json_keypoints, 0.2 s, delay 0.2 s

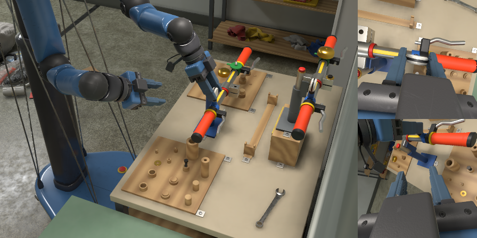R 516 -261 290, 43 75 -50, 51 -66 -55, 42. L 639 -119 233, 51 0 -86, 1 -100 1, 38. Base. Camera 1015 -1219 1088, -32 70 -64, 91 40 -1
{"right": {"points": [464.3, -351.1, 349.7, 500.3, -240.6, 306.8, 531.9, -281.4, 272.7]}, "left": {"points": [577.6, -119.3, 336.3, 638.9, -148.0, 233.1, 638.2, -90.1, 232.7]}, "base": [0.0, 0.0, 0.000]}

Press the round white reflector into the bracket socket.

{"right": {"points": [467.0, -352.0, 348.0, 503.0, -241.4, 305.2, 534.4, -282.2, 270.9]}, "left": {"points": [580.2, -120.0, 311.0, 639.9, -143.8, 206.9, 639.3, -95.8, 206.7]}}
